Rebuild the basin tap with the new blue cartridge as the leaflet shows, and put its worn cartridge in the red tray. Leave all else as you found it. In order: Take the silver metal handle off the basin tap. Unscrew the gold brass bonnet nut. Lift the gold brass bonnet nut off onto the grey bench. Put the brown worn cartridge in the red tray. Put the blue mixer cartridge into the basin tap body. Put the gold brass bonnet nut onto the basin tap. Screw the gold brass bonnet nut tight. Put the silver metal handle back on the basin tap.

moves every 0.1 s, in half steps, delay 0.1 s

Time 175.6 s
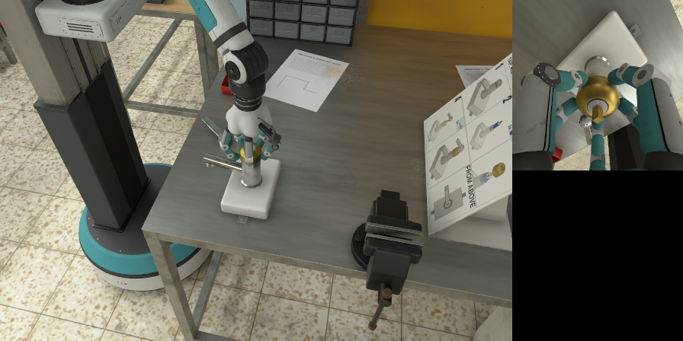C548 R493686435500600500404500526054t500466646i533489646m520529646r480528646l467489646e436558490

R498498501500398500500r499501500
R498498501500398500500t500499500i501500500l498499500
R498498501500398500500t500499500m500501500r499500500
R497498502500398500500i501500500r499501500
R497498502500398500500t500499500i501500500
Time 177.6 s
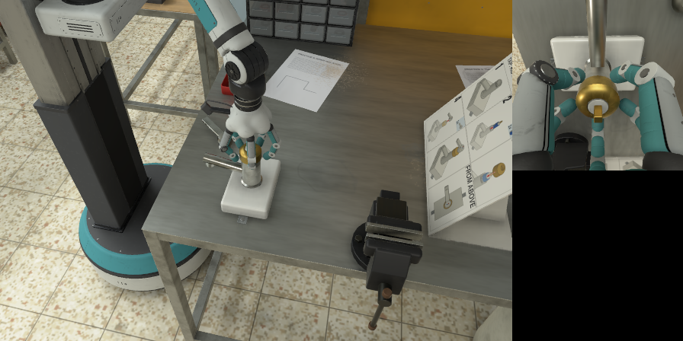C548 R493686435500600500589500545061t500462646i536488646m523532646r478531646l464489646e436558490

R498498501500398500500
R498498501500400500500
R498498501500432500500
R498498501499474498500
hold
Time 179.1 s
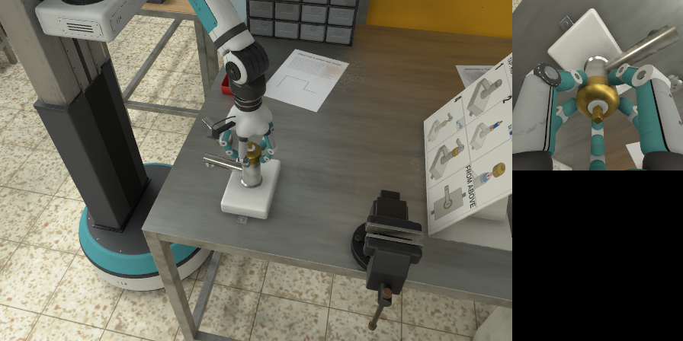C548 R493686435500600500527500596053t500466646i532489647m520528647r480528646l467490646e437558490

R498498501500582500500t500522489i469510482m481474482r519474483l531510483
R498498501500600500500i471510484m482476484r518475484l529509484
R497496502499602498500t500520490r517476485l528508485
R497496502499602498500
R498496501500604500500
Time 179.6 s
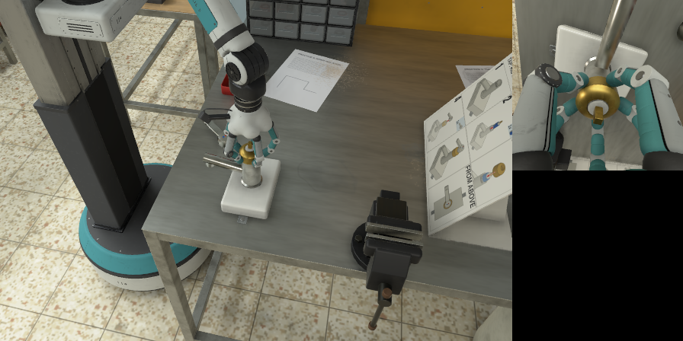C548 R493687435500600500584500554048t500468645i530490645m520525645r481526645l470491645e437558490

R498496501500604500500
R498496501500602500500
R498496501500602500500
R498496501500602500500
R498496501500602500500
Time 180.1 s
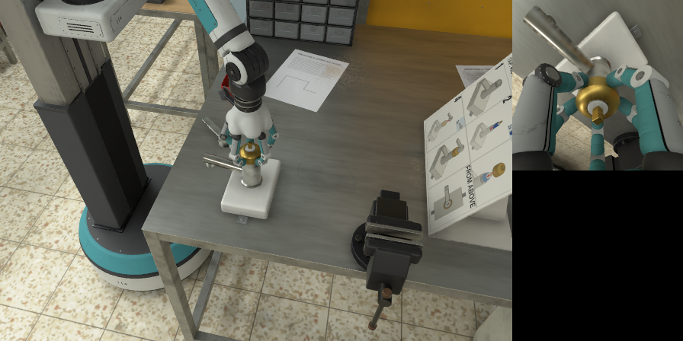C548 R493687435500600500592500461048t500468645i530490646m520525645r481526645l470491645e437558490

R498496501500602500500m481477484
R498496501500602500500
R498496501500602500500
R498496501500604500500
R498494501500604500500
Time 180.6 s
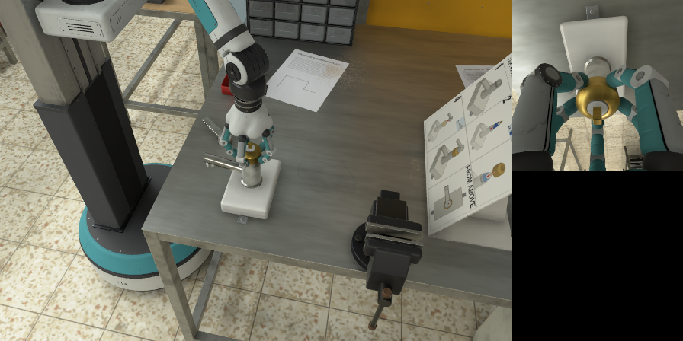C548 R493687435500600500519500402048t500468645i530490645m519526645r481526645l470490645e437558490

R498494501500602500500
R498494501500602500500
R498494501498602501500
R498494501498602501500
R498494501499602498500
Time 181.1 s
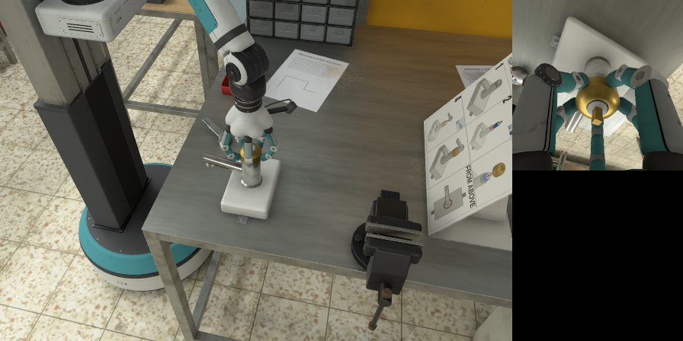C548 R493687435499600500430500429048t500468645i530490645m519526645r481526645l470490645e437558490

R498494501499602498500
R498494501500604500500
R498494501500604500500
R498494501500600500500i472511484m480478485l529508484
R498494501500566500500
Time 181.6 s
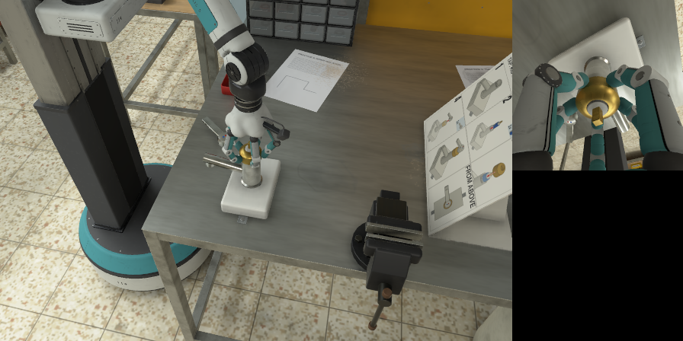C548 R493687435500600500402500519048t500468645i530490645m519526645r481526645l470490645e437558490

R498494501500526500500
hold
hold
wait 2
R497492502
R497490502i472509484m482477485r519477485l528509484
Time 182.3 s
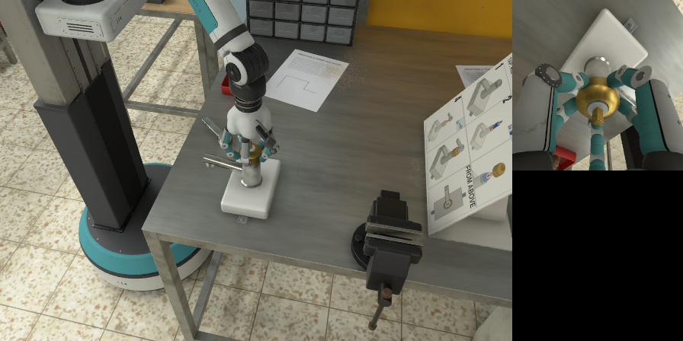C548 R493687435500600500412500547048t500468645i530491645m519526645r480526645l470490645e437558490

hold
hold
R497490502500498500500t500512495i482506492m488485492r512485492l518506492
R498490501500494500500t500502499i497501499m498497499r502497499l503501499
R498490501500492500500t500499500i501500500m500501500r499500500l499500500
R497492502500492500500
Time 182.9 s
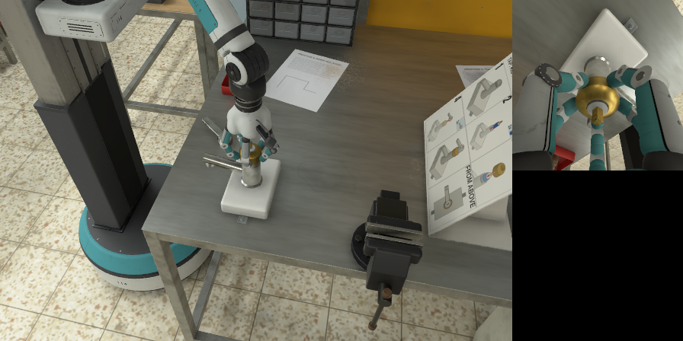C548 R493687435500600500411500545049t500468645i531490646m519526646r480526646l469490646e437558490

R500494503500492500500t500500499m500500499r500500499
R498498504500486500500t500499499i500500499m500500499r500500499l500500499
R497498502500452500500t500498500i502499500m501501500r500502500l499500500
R498498501500418500500m501501500r500502500l499500500
R498498501500402500500i501499500r500501500l499500500
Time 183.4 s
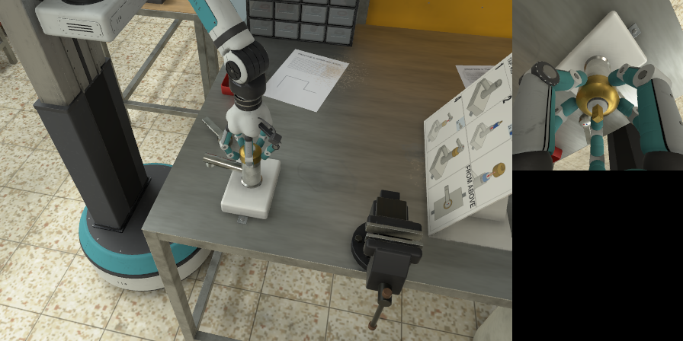C548 R493686435500600500403500526054t500465645i533490646m520528645r479528646l467489646e436558490

R497500502500398500500
R497498502500396500500i501500500l499500500
R498498501500398500500t500499500i502499500m501501500r499501500l498499500
R498498501500398500500t500498501m501502501r499502501l498499501
R498498501502398499500i502499501m502502501
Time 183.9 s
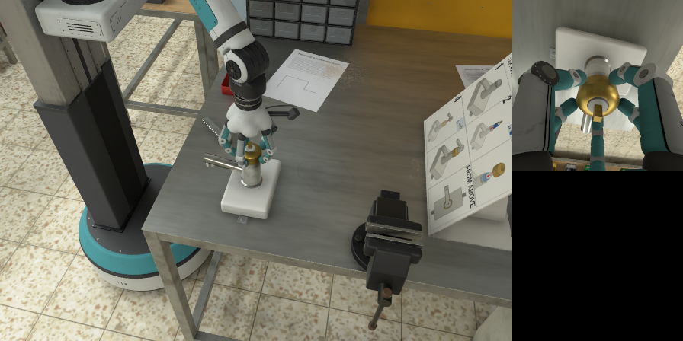C548 R493686436500600500423499436056t500464646i535489646m521529646r479529646l466489646e437558490

R498498501502398499500t500498501l498500501
R498498501500398500500l499500500
R498498501500398500500
R498498501500398500500
R498498501500398500500
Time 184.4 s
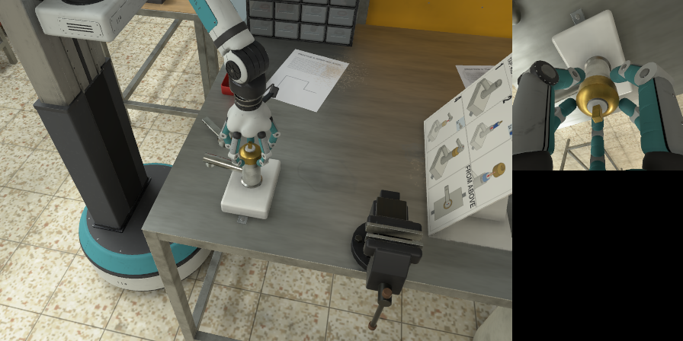C548 R493686436500600500510500400060t500462647i537488647m523531647r478530646l464488647e437558490

R497498502500398500500
R498498501500398500500
R498498501500398500500
R498498501500398500500
R498498501500398500500
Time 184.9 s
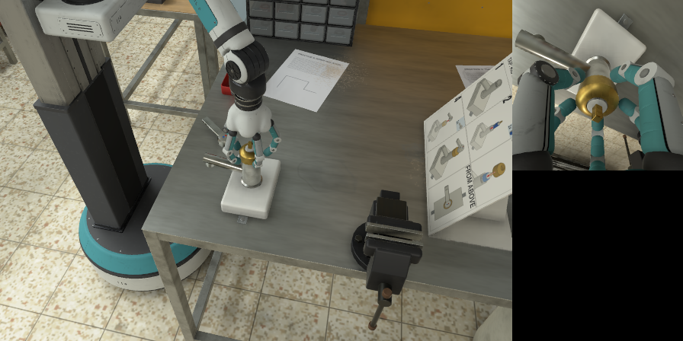C548 R493686436500600500588500452060t500462647i537488647m523531647r478530647l463488647e437558490

R498498501500398500500
R497498502500398500500
R498498501500396500500
R498496501500396500500
R498498501500398500500
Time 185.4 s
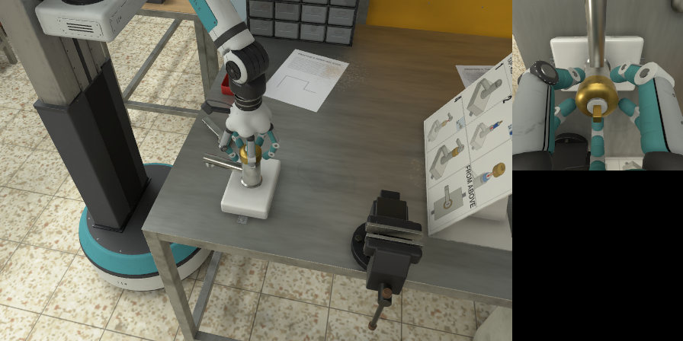C548 R493686436500600500589500546060t500462647i537488647m523531647r478530647l463488647e437558490

R498498501499398498500
R498498501499402498500
R496498501500434500500
R497498502500474500500
R498498501
